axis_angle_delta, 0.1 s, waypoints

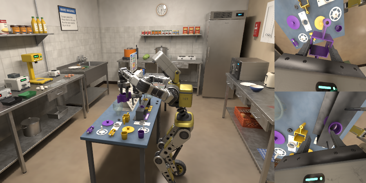R 413 -83 158, 0 0 -100, -82 -57 0, 66. L 440 219 355, 0 1 -100, -86 50 0, 60. Base. Camera -35 1597 875, 24 -92 -32, -97 -25 -2

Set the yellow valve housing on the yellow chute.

right position: 3.4 2.9 -1.0; rotation: -0.01 0.00 -1.00 11.8; gripper: 7.9
left position: 0.0 0.0 0.0; rotation: -0.91 -0.39 0.11 0.6; gripper: 5.0
base: 0.0 0.0 0.0
